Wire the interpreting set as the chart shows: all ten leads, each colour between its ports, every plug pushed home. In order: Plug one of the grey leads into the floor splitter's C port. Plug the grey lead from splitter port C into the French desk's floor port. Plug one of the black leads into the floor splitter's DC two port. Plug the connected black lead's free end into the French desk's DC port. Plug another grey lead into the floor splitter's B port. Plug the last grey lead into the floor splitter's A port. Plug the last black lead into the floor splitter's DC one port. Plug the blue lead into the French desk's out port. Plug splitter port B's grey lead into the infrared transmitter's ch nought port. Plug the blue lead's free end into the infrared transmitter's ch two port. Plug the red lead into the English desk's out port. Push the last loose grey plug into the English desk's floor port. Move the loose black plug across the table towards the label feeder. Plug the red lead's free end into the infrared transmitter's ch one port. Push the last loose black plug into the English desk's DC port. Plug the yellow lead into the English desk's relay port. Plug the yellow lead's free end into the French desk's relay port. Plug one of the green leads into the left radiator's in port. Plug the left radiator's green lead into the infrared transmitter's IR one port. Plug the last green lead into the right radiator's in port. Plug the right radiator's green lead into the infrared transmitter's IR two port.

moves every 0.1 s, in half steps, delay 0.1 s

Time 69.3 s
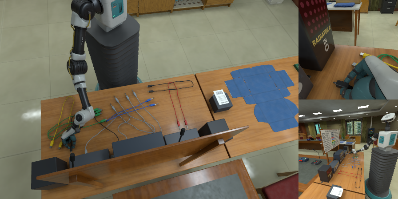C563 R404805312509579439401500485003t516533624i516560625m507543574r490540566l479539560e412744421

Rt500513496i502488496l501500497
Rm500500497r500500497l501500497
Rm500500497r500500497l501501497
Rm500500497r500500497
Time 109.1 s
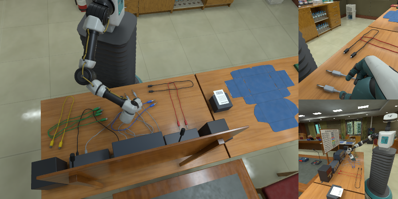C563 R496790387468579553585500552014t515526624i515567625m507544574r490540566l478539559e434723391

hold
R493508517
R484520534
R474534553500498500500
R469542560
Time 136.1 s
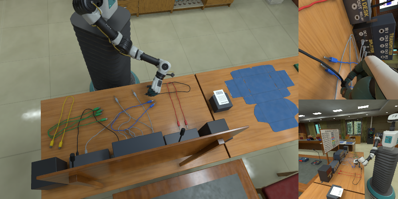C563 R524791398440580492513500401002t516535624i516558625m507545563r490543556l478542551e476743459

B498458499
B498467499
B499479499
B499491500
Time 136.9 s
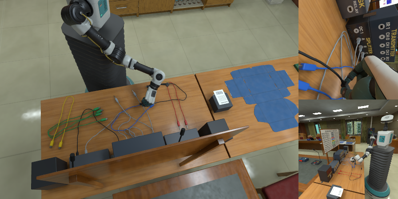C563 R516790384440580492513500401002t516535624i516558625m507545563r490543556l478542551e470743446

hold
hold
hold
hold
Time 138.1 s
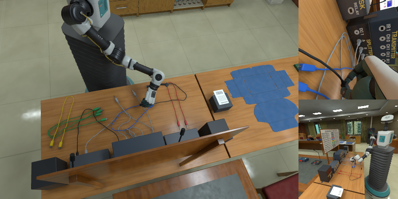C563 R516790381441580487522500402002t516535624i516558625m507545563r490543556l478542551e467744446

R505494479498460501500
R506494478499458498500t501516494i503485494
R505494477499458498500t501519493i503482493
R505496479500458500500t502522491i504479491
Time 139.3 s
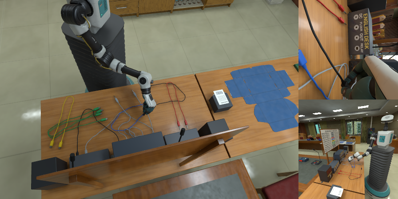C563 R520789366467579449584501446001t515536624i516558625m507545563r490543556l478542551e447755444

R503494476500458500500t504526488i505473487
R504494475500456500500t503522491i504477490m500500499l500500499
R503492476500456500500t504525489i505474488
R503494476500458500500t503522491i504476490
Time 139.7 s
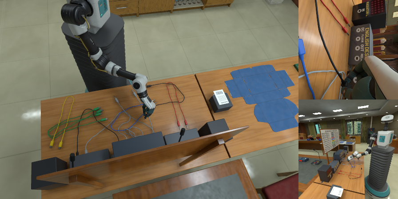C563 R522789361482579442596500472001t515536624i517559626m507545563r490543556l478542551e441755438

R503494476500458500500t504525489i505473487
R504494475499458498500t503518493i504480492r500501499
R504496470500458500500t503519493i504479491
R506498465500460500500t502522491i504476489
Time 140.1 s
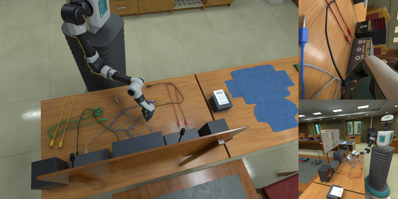C563 R523788355501579439600500502001t516536624i518559626m507545562r490543555l478542550e435754429

R509504454502462499500t503525489i503473487
R513512440502468499500t504528487i504470485
R515518435t504529486i505469484r499500500
R516522437499492498500m500500501
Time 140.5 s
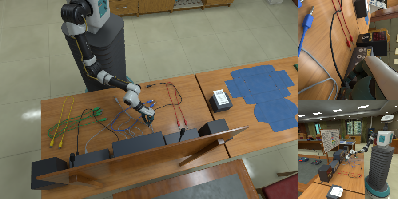C563 R526790346513579441598500522001t516536624i516559625m507545562r490543555l478542550e436749417

R512520448
R509516458
R505506477500500500500
Rt504526489i506472487
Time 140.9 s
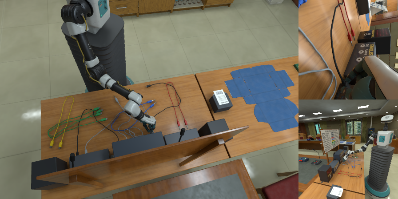C563 R528795336514579441597500523000t516536624i516559625m507545563r489543555l478542550e443744412

Rt503518493i504480492m500501499
Rt502512496i503485495
hold
hold
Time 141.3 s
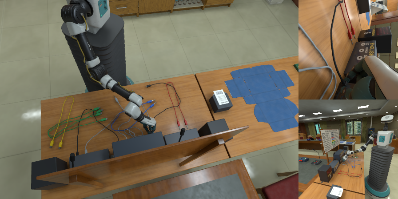C563 R528795336514579441597500524002t516536624i518559626m507546562r489543555l478542550e443744412

Rm500499501
R500496496500498500500
R501496486503494501500
R500494479504490500500
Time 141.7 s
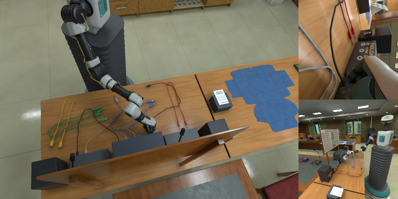C563 R529795334515580441597500525001t516535624i517559626m507545563r489543555l478542550e444743411

R501494481504492500500
R501496486
R502494487
R501496493
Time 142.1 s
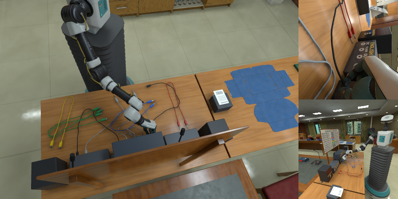C563 R529795331517581444596500528001t516535624i517559626m507545563r489543555l478542550e446740407

R501494497
hold
Rt502516494i502482492l500500501
R498496501t502519493i503479491
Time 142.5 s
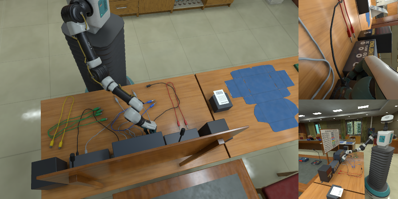C563 R529795330517581444596500528001t517535624i517559626m507545563r489543555l478542550e447739407

Rt502523491i503476489
Rt502526489i502474487
Rt501523491i497476489l501500500
Rt503519492i500480491
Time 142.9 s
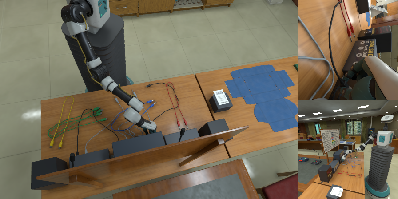C563 R529795330517581444596500528001t515535624i516558625m507545563r489543555l478542551e447739407

Rt505523490i504477490
Rt505526488i505475488
Rt504529487i506472486
Rt503530486i506470485
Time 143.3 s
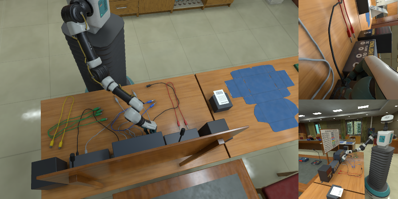C563 R530795330517581444596500528001t517536624i516558625m507545563r489543555l478542551e447739407

hold
hold
R498494496
R497494490
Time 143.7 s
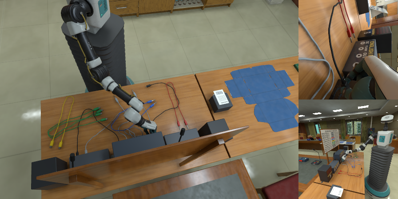C563 R529795330517581444596500528001t516536624i516558625m507545563r489543555l478542551e447739407

R498492488500500500500
R497494486
R499492482
R500494479498500501500
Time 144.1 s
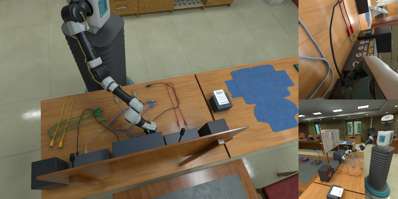C563 R530795329517581445596499529001t516536624i516558625m507545563r489543555l478542551e448737406

hold
hold
hold
hold
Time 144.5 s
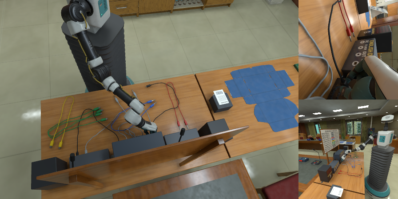C563 R530795328517582445596500529000t519536624i516558625m507545563r489543555l478542551e450736405

R492494490t499529487
R490496494
R489496492
R492496490
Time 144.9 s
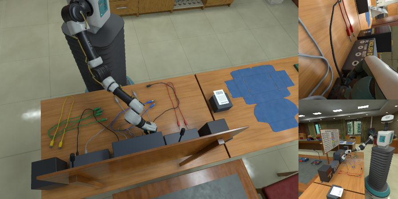C563 R529795328517582445596499529000t517536624i516559625m507545563r489543555l478542551e448737405

R492496486
R493496483
hold
R492494486
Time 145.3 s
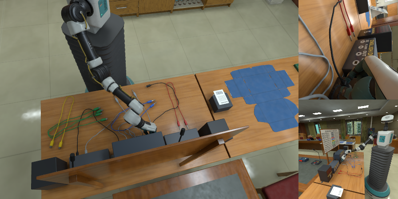C563 R529795328517582445596499529000t517537624i516559626m507545563r489543555l478542551e449736404

hold
hold
R494494494
R496494502
R498494508
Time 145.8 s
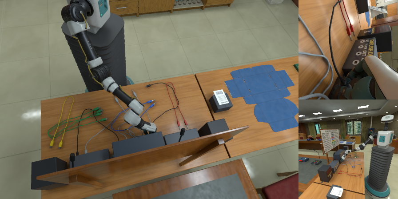C563 R529795328517581445596500529000t517537624i516559626m507545563r489543555l478542551e449736405

R497494511t501528487i506469484
R497494511
hold
hold
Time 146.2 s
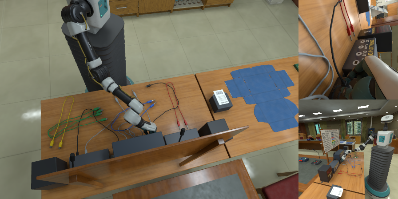C563 R529795328517581444596500529000t515536624i516559625m507545563r489543555l478542551e447738406

Rt502522491i505475489
Rt501508497i502491497
Rt500499500i500501500
Rt500497500i499503500
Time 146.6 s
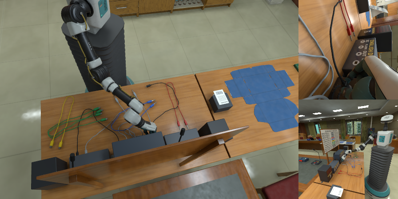C563 R529795328517581444596500529002t515535624i516560626m507545563r489543555l478542551e447738406

Rt500495500i499504500
Rt500491500i499507499m500499505r500498504l501498504
Rt500493500m500499504l500499503
Ri500503500m500499508r501498507l501498506
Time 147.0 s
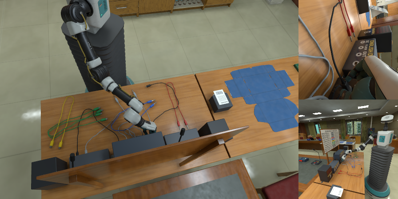C563 R529795329517581444596500529014t515527624i515568625m507544567r489541559l478540554e447738406

hold
Rm500501504r500500502l500500503
Rm500500502r500500502l500500502
Rm499500502r500500502l500500502
R499496503r500500502
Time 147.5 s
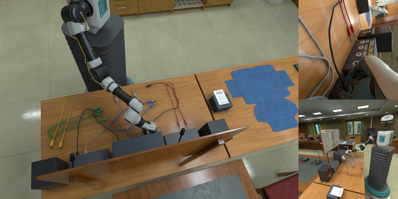C563 R529795329517581444596500529014t515526624i515568626m506543573r490541565l478539559e447738406

Rm500500502r500500502
hold
R498486508r500499501
R496470518
R490454535
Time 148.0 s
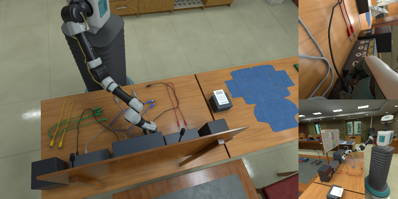C563 R529792331517581444596500529014t515526624i515568626m507543574r490540566l478539559e446739407

R483446560
R477444583503502501500
R475448600507506501500
R478458597514512501500
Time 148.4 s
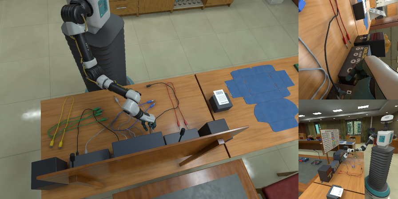C563 R525783343516582445596500527014t515526624i515568626m507543574r490540566l478539559e434747412

R484474579525518500500
R493488554532524501500
R498498533535526501500
R501502522535526501500
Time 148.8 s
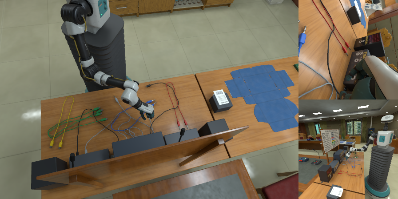C563 R523781355509591459599496514014t515526624i515568626m507543574r490540566l478539559e432749416

R499504519535528501500
R500504521534528500500
R498504522534526500500
R497504520533526498500
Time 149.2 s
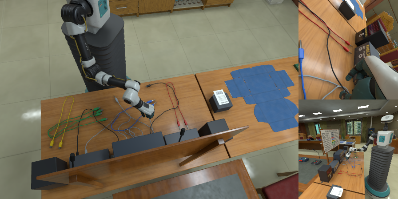C563 R523783360503598482600496493014t515526624i515568626m507543574r490540566l478539559e434749415

R496504518534526495500
R496506518533526493500
R496508518533526493500
R496506518532526492500
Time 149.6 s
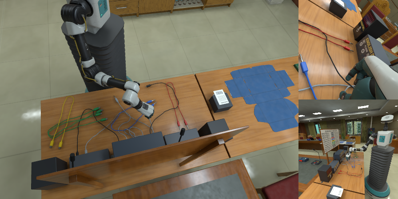C563 R522785364505600503597496475014t515526624i515568626m507543574r490540566l478539559e432748414

R494506519534526491500
R494506519533526489500
R494508519532526487500
R494508519531528485500
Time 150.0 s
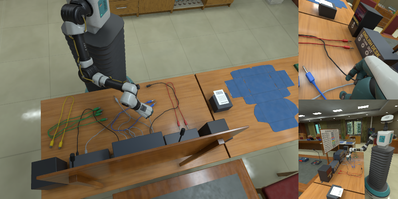C563 R522786367513597520591496460014t515526624i515568626m507543574r490540566l478539559e428748413

R493508520530526484500
R494508522530526484500
R494508522530526484500
R493510520528526485500
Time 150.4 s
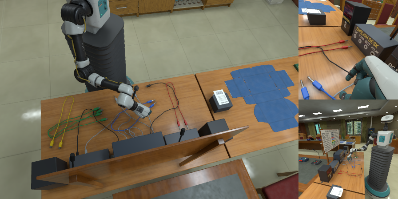C563 R521788371528589535582497443014t515526624i515568626m507543574r490540566l478539559e421749414

R494508519526524486500
R495506516523520488500
R496504514518516490500
R498502508511510494500
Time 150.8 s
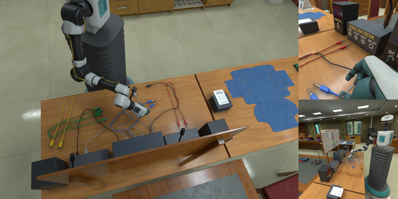C563 R521789374540581543574500432014t515526624i515568626m507543574r490540566l478539559e416750415

hold
R500498504501502497500
R499498503
hold
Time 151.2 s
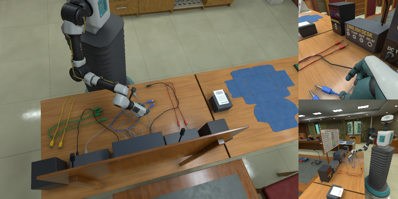C563 R521790375543579544572500431014t515526624i515568626m507543574r490540566l478539559e415751416

R502498504t500499500i500498499
R513508516t501504500i501494499m500500499r500500499
R526520531500504500500t500499501i500499500m499500500r500501500
R540532549500506500500t501505499i501494499m500500499r500500499
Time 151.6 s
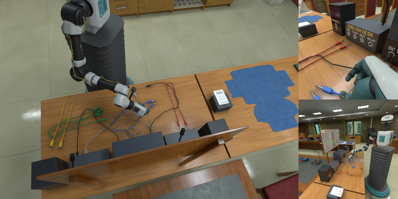C563 R522792377543579544572500430011t515528624i516564625m506543574r490540565l478539559e417752419

R547540556500508500500t500499500i499503500m500500501r500500501
R540546549
R526548531
R510544515500502500500
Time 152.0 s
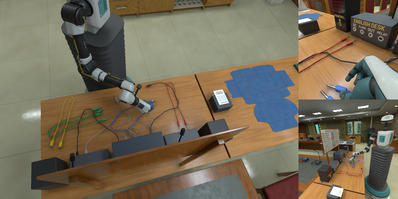C563 R530801386545579542569500428013t515527624i515566625m506543574r490540566l478539559e426756429

R503534505
R499522503
hold
hold
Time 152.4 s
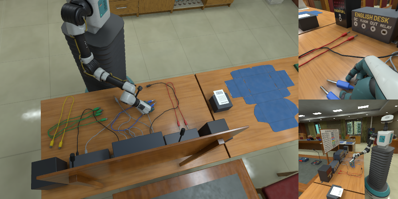C563 R530805386545579542569500427013t515527624i515567625m507543574r490540566l478539559e427756430

hold
hold
hold
Rt499500501
R498500501
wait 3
R501500502t499506500i500496501
